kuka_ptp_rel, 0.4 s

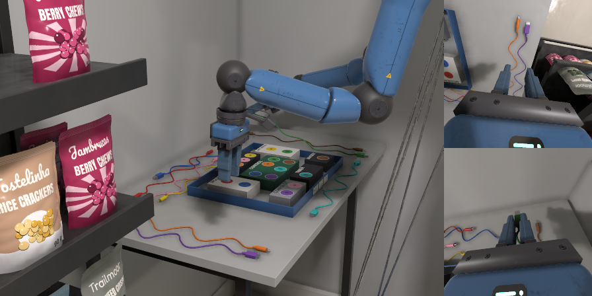R joints 21 17 55 51 -20 122, 673 -380 916, 86 -5 -50, -6 -100 0, 14. L joints 29 6 103 0 -106 -34, 428 406 988, 5 2 -100, 9 100 3, 32. Torso joints 837. Base. Camera -52 1526 1468, 38 -86 -33, -92 -40 -1

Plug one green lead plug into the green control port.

R: PTP_REL {A1 -1.10, A2 -2.58, A3 7.55, A4 -15.44, A5 -11.10, A6 4.75}
R: GRIP(0.0)
L: PTP_REL {A1 0.01, A2 0.04, A3 -0.08, A4 0.00, A5 0.03, A6 -0.01}
